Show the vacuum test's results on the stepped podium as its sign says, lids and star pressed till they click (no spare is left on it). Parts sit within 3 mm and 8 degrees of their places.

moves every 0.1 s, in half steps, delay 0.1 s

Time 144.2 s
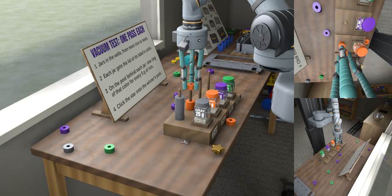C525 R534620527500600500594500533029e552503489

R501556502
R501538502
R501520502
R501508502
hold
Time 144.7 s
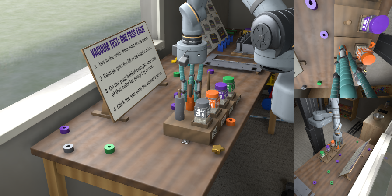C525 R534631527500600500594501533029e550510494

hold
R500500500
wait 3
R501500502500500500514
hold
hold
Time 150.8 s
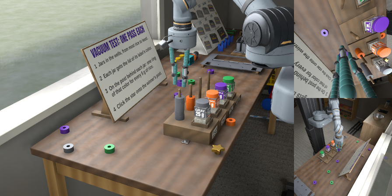C525 R529621548499600501599501485029e547513505

R576446506499492498500
R569468505499494498500
R545498505497496499500
R521518503
R507518501
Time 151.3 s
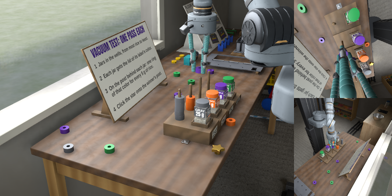C525 R545612549499600500600501490029e558503503

hold
R499500498502500499500
hold
hold
R499510503
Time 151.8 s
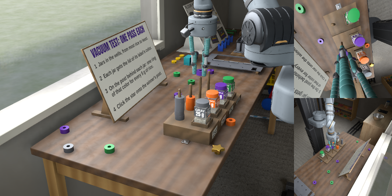C525 R546614549500600500600500490029e558504503

R499522503
R500530500
R500536500e497524508
R499556503e495536518
R500578500e492548526
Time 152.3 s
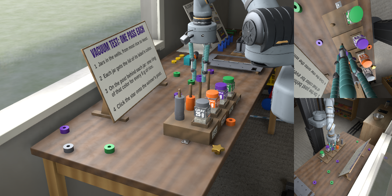C525 R546622550500600500600500490029e557508506

R500586500e491556528
R501580502
R500554500
R500530500
R500510500
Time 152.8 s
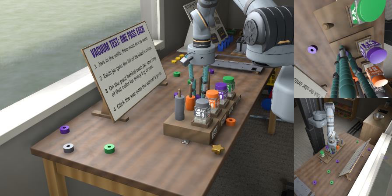C525 R546641549500600500600500490029e555521513

hold
hold
R500500500500500500514
hold
hold
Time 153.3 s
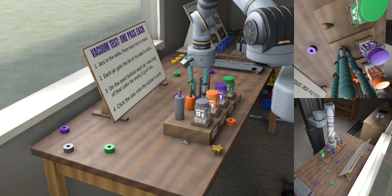C525 R546641550500600500600500490033e555521513

hold
hold
hold
R500492500
R500476500
R500450500500498500500
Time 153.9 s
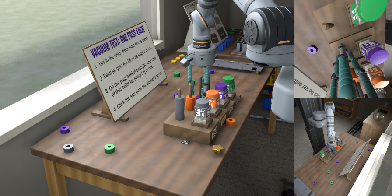C525 R546640549500600500600500490043e555521513

R500422500500492500500
R498404501500488500500
R497398504497484499500
R491406509497482499500
R488420517500482500500
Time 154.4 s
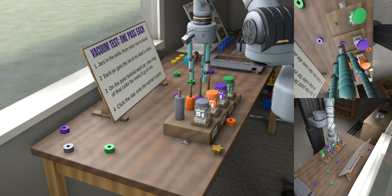C525 R545617550500600500600500500043e557507506

R480450523500484500500
R473492533497488499500
R462532545497486499500
R454554557500484500500
R451566559501482502500
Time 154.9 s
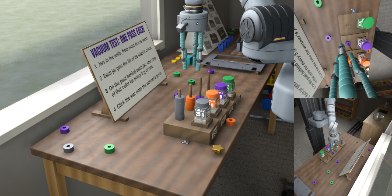C525 R538613559500600499599500514043e554507509

R452574558501480502500
R458582551503480501500
R466588541503482501500e476576542
R477578526504486503500e484570527
R489558514504492503500
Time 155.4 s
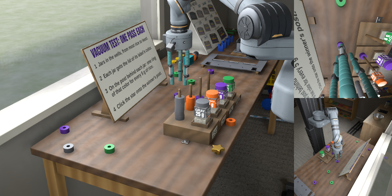C525 R527634572501600499595499531043e546526525

R496536506
R498516501501498502500
hold
hold
R501508502
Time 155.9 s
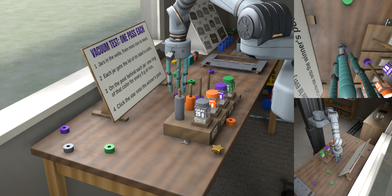C525 R526641573500600500594500534043e545533528

R501518502
R501526502
R501526502
R503524501
R502520499
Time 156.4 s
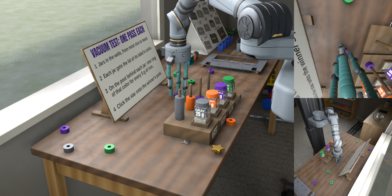C525 R526646573500600500594500534043e545536529

R500510500
hold
hold
R500500500500500500480
hold
hold
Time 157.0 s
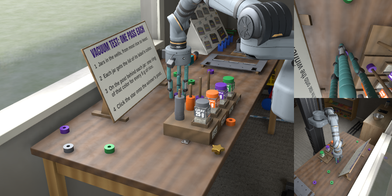C525 R527648573500600500594500534042e544538530

hold
hold
hold
hold
R500500500500500500493
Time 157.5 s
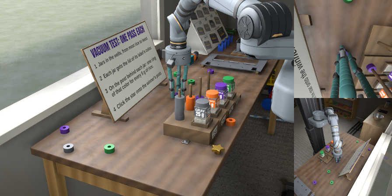C525 R527648573500600500594500534029e544538530

R500490500500500500504
R500472500
R503444496
R508414489
R516400479
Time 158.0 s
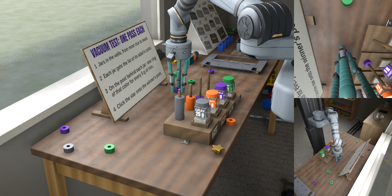C525 R527639573499600500594500534029e545533528

R527400465
R540414450
R550430434
R558448426
R560462425
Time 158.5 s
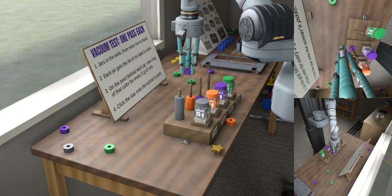C525 R537616560499600501594501534029e552511514

R549482439
R529504464
R513514485
hold
hold
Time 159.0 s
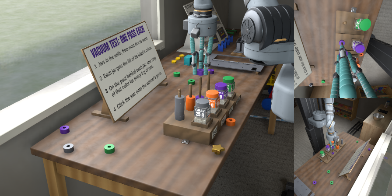C525 R546614549500600500594500534029e558503504

hold
hold
R500510500
R500520500
R500526500
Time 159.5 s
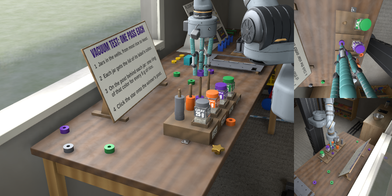C525 R546615549500600500594500534029e558504505

R501530502e499522503
R501548502e497530512
R500566500502500499500
R500574500
R500568500
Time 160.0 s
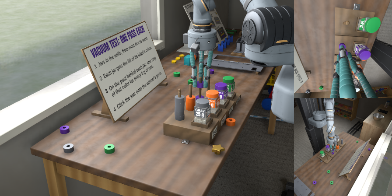C525 R546629549500600500594500534029e556511509

R500546500
R500524500
R500508500
R500502500
hold
hold
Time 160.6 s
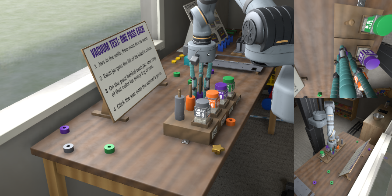C525 R546637549500600500594500534029e555517513

R500500500500500500514
hold
hold
hold
hold
